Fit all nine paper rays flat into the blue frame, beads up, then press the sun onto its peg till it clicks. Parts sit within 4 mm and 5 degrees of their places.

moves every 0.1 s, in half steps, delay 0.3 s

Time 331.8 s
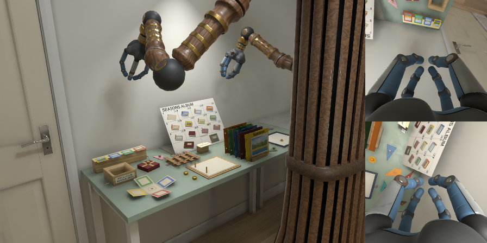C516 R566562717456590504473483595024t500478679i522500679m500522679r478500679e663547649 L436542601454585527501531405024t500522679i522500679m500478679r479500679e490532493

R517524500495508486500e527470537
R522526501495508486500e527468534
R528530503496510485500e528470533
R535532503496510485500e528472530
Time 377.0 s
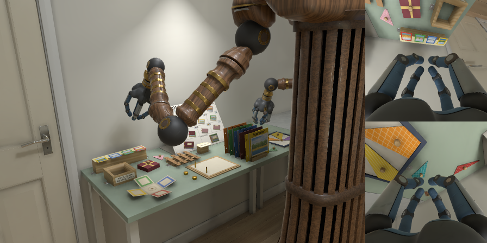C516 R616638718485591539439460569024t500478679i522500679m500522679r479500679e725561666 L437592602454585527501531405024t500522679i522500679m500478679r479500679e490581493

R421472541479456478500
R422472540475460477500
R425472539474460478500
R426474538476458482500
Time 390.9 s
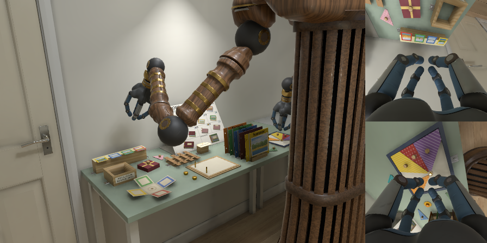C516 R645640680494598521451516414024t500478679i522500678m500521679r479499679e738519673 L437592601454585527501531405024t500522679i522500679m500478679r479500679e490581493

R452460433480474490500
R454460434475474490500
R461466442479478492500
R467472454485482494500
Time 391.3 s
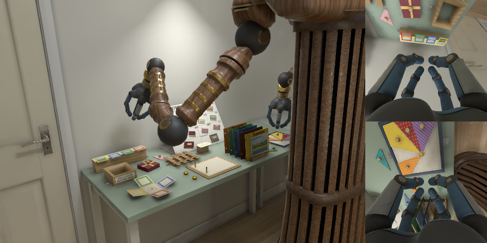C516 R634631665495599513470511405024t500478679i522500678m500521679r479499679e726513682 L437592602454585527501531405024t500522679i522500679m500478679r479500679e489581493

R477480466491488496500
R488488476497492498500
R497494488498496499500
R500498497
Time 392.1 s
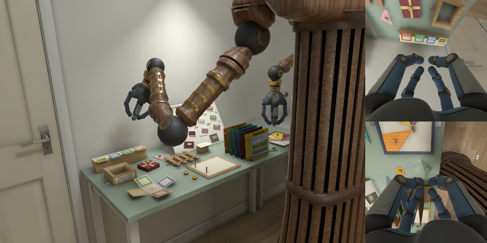C516 R626624652500600500486500401024t500478679i522500678m500521679r479499679e712508689 L437592601454585527501531405024t500522679i522500679m500478679r479500679e490581493

R504530498
R502550497
R505564496
R505578496
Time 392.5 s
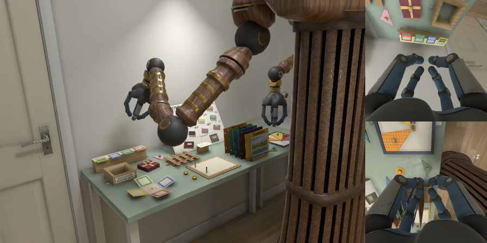C516 R626628653500600500486500401024t500478679i522500678m500521679r479499679e712511689 L437592601454585527501531405024t500522679i522500679m500478679r479500679e490581493

R505584496
R505580496
R504572495
R502558497
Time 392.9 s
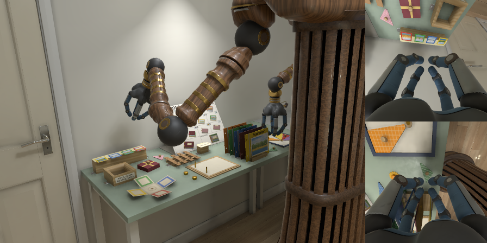C516 R627645652500600500486500401024t500478679i522500678m500521679r479499679e710524688 L437592601454585527501531405024t500522679i522500679m500478679r479500679e490581493

R501544498
R503532500
R504522498
R501510498
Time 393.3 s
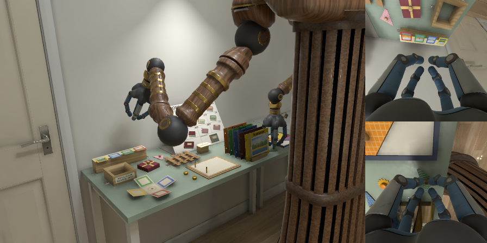C516 R627659652500600500486500401024t500478679i522500678m500521679r479499679e709534686 L437592601454585527501531405024t500522679i522500679m500478679r479500679e490581493

hold
Rr499501500
Rr498501500
Rt500500501
Rm500501501
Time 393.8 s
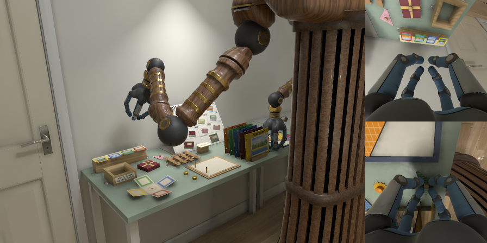C516 R627661652500600500486500401023t500478678i522500678m500521678r478500678e708536686 L436592601454585527501531405024t500522679i522500679m500478679r479500679e490581493

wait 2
R501498498
R503494500r501500500
R504494501
R506498502
R504502501
R503504500
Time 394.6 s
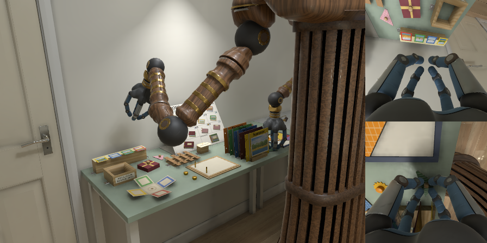C516 R627661652500600500486500401024t500478679i522500678m500522679r478500679e709535686 L436592601454585527501531405024t500522679i522500679m500478679r479500679e490581493

R501504498
hold
Rt500500499m500500499
hold
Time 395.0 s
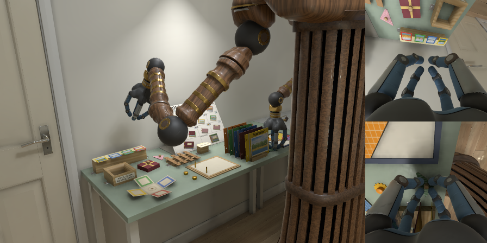C516 R627661652500600500486500401024t500478679i522500678m500522679r479500679e709535686 L436592601454585527501531405024t500522679i522500679m500478679r479500679e490581493

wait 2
Rt500501501i498500501m500498501r502500501
R503500500500502500500t500503501i496500501m500496501r504500501
Rt500504500r504500500
Rt500505500i494500500m500495500r505500500
Rt500505500i494500500m500494500r506500500
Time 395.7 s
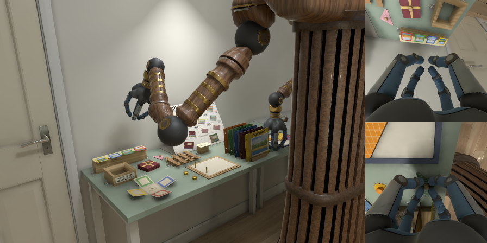C516 R627661652500600500486500401022t500479679i522500679m500521679r480500679e709535686 L436592601454585527501531405024t500522679i522500679m500478679r479500679e490581493

Rt500505500i496500499m500499500
Rt500505500i498500498r500500499
Rt500502498i492500496m500494497r505500497
Rt500507496i483500492m500485493r513500493
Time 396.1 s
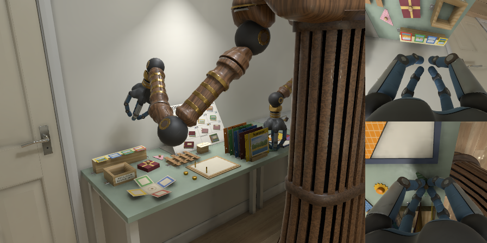C516 R627661652500600500485500401012t500485679i518500681m500516680r484500680e709535686 L436592601454585527501531405024t500522679i522500679m500478679r479500679e490581493

R501500498t500511492i476500487m500478488r521500488
R501490498t500514492i474501485m500478487r523501487
R502478501500502500500r522502487
R505470511500512500500i479500487
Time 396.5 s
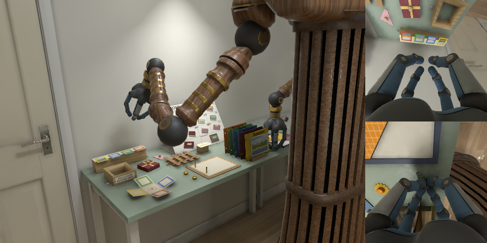C516 R628661652500600500485500401009t500486679i518499681m500515679r485499679e709535686 L437592601454585527501531405024t500522679i522500679m500478679r479500679e490581493

R508470520500524500500t500513492i480500488
R513478534500536500500
R513488544500544500500
R514492549500548500500
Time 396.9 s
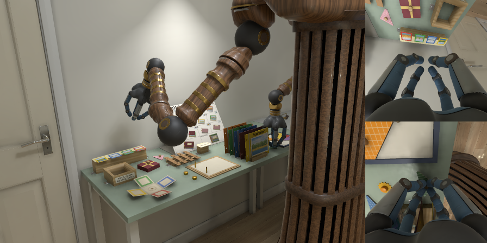C516 R628656654500600500478500402008t500487678i514500679m500515679r486499679e712532685 L436592601454585527501531405024t500522679i522500679m500478679r479500679e490581493

R515492551500550500500
R514494549502550501500
R514494549502548501500
R514494549500546500500
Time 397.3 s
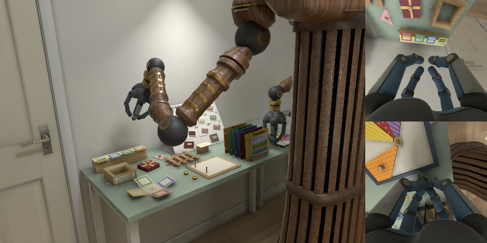C516 R630653664500600500447500415008t500487678i514500679m500515679r486499679e721533681 L437592601454585527501531405024t500522679i522500679m500478679r479500679e490581493

R513496547500546500500
R512500538501540498500
R508502530501532498500e505510494
R506508522502522501500i481499488m498479487r521502487e502510494
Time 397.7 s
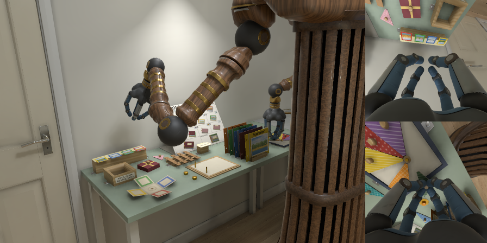C516 R634652677500600499417500445008t500487678i514500679m500515679r486499679e728537676 L437592601454585527501531405024t500522679i522500679m500478679r479500679e490581493

R505512511502514501500
R505508504
hold
hold
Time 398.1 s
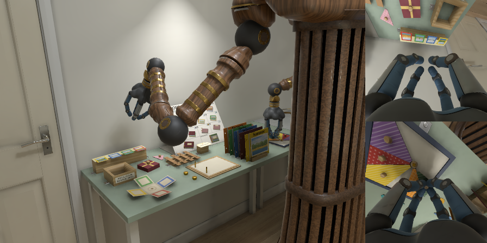C516 R635654682500600500408500462008t500487678i514500679m500515679r486499679e729539674 L437592602454585527501531405024t500522679i522500679m500478679r479500679e490581493

R498498499500500500500
hold
R501500498
Rt499514492i482499489m498478487r521503487
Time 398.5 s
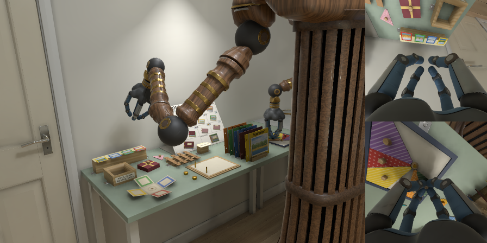C516 R635654682500600500407500462008t500487678i514500679m500515679r486499679e729539674 L437592601454585527501531405024t500522679i522500679m500478679r479500679e490581493

hold
R501498498
hold
R501500498
R501506498500498507500
R502510497498498513500
R504512498499498512500
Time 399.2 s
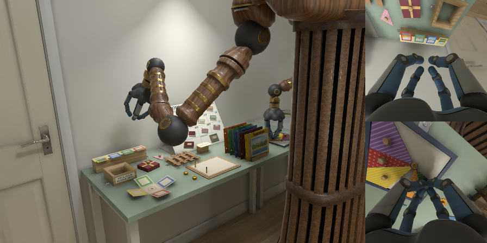C516 R635655682500600500407500462008t500487678i514500679m500515679r486500679e729539674 L437592601454585527501531405024t500522679i522500679m500478679r479500679e490581493

R503512500500498507500
R501512498
R501510498
R503506500t499514491i482498490m497478486r521504487
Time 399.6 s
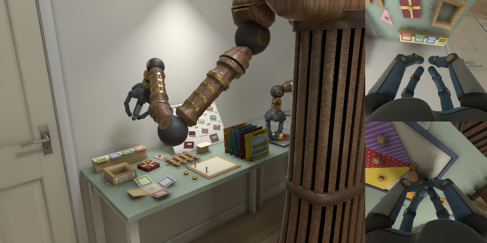C516 R635657682493600499408493461008t500487678i514500679m500515679r486500679e733541670 L437592601454585527501531405024t500522679i522500679m500478679r479500679e490581493

R504500501
R506500502
R506500502
R504500501501500498500t499514492i483499490
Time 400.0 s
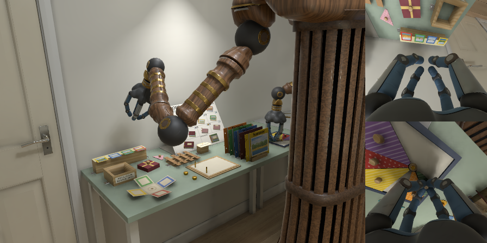C516 R635659682492600499408492460008t500487678i514500679m500515679r486500679e733542670 L437592602454585527501531405024t500522679i522500679m500478679r479500679e490581493

R502500501501500496500t499514492
R498502499501500491500t499514492
R498502499503500490500t499514491
R497504498501500491500t499514491i483498490
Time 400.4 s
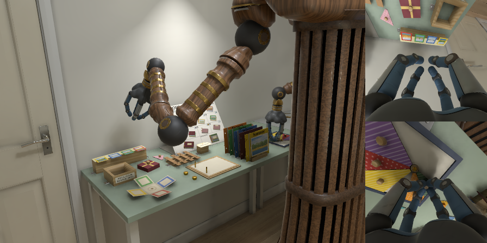C516 R636659683493600499408493461008t500487678i514500679m500515679r486500679e733542671 L437592602454585527501531405024t500522679i522500679m500478679r479500679e490581493

Rt499514491
R500504497t499514491
R500504497t499514491
Rt499514491
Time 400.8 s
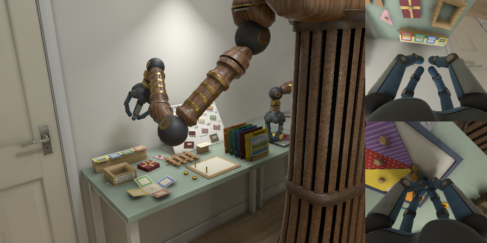C516 R636659683500600500408500461008t500487678i514500679m500514679r487500678e729542673 L436592601454585527501531405024t500522679i522500679m500478679r479500679e490581493

R500506497t499514492
Rt499514492i484498491
R500508497t499514492m497478486
Rt499514492
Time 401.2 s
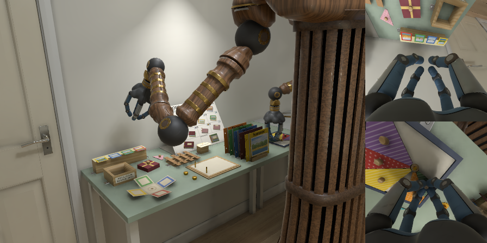C516 R635659683500600500408500461008t500487678i514500679m500514679r487500678e728542673 L437592601454585527501531405024t500522679i522500679m500478679r479500679e490581493

Rt499514491
Rt498514491
Rt498514491
Rt498514491
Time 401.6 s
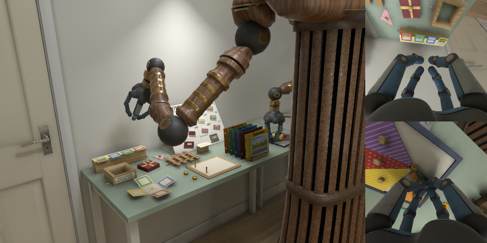C516 R635659683500600501408500461008t500487678i515499680m500514679r487500678e728542673 L437592601454585527501531405024t500522679i522500679m500478679r479500679e490581493

Rt498514491
Rt498514491
Rt498514491
Rt498514491
Rt498514491
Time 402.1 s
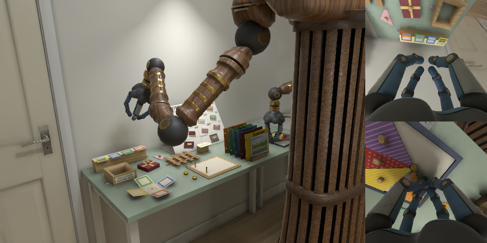C516 R635659683500600501408500461008t500487678i515499680m500514679r487500678e728542673 L437592601454585527501531405024t500522679i522500679m500478679r479500679e490581493

Rt498514491
Rt498515491r520504488
Rt498515492m496478486
Rt498515492
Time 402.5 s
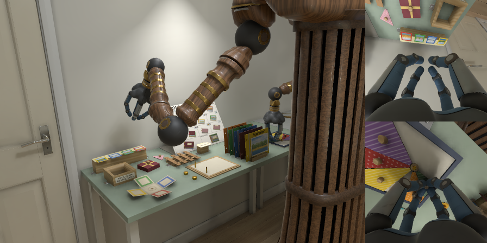C516 R635659683500600501408500461008t500487678i515499680m500514679r487500678e728542673 L437592601454585527501531405024t500522679i522500679m500478679r479500679e490581493

R503498500t498515491
R503490500t498515491
R501484498t498514491r520504488
R502482497t498511493i489499494m496482489r515504491
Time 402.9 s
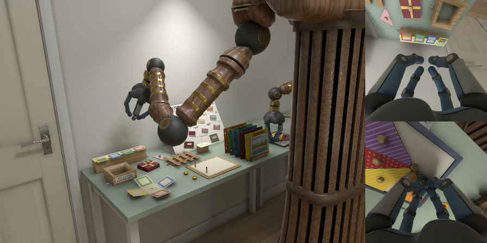C516 R635659683500600500408500461008t500487678i514499680m500514679r487500678e728542673 L437592602454585527501531405024t500522679i522500679m500478679r479500679e490581493

R502488497t498510494i491499495m497483490r514504492
Rt498510494
Rt498511494m497482489r515504492
R500500500t498511494r516504491
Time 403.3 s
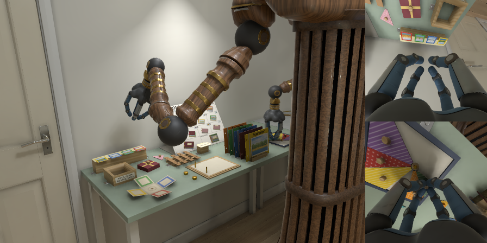C516 R635656682500600500408500460008t500487678i514499680m500514679r486500679e729540674 L437592601454585527501531405024t500522679i522500679m500478679r479500679e490581493

Rt498511494m496482489
Rt498511493
Rt498511493
Rt498511494
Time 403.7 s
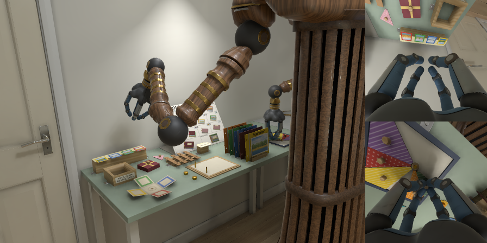C516 R635656683500600500408500461008t500487678i515499680m500515679r486500679e729540674 L437592602454585527501531405024t500522679i522500679m500478679r479500679e490581493

Rt498511494r515503491
R500500497499500504500t498511494
R499502494499498512500t498511494r516503491
R499506494498498513500t498511493r517503490
R501508496499500509500t498511493
R502508497t498511494i491499496r516503491
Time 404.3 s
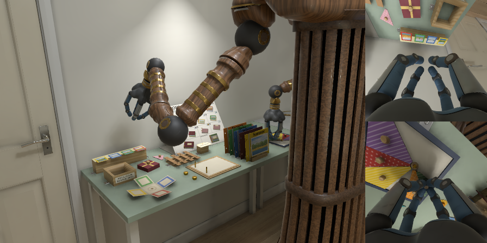C516 R635657682496600499408496460008t500487678i515499680m500515679r486500679e731541672 L436592602454585527501531405024t500522679i522500679m500478679r479500679e490581493

R501508498t499511494
R500506500t499511494
R504502501t499511493r517503490
R506502502t498512493i489499494m496480488r519503489
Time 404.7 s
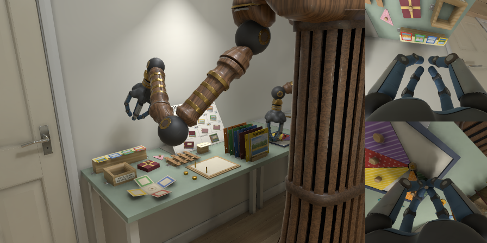C516 R635659682492600499409492460008t500487678i515499680m500514679r486500679e733542670 L437592601454585527501531405024t500522679i522500679m500478679r479500679e490581493

R509502504t498514492i487499493m496478486r520503488
R508502503501500498500t498515491i485499492m496476485r521503488
R503502500501500496500t498515491r520503488
R498502499502500494500t498514491m496477485
